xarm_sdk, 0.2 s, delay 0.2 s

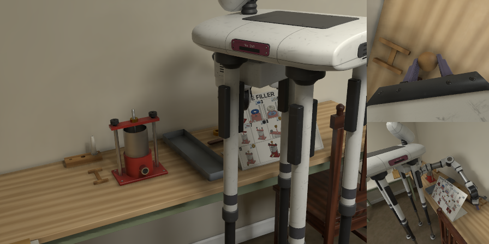R 448 -610 32, 13 -34 -93, -95 -33 -1, 44. Base. Camera -789 1124 894, 70 -60 -38, -66 -75 -5
arm.set_servo_cartesian([448.0, -609.9, 31.5, -179.5, -21.4, -71.2])
arm.set_gripper_position(340)
base.move(0.0, 0.0, 0.0)

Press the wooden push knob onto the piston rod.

arm.set_servo_cartesian([447.8, -610.0, 60.8, -179.5, -21.5, -71.2])
arm.set_gripper_position(262)
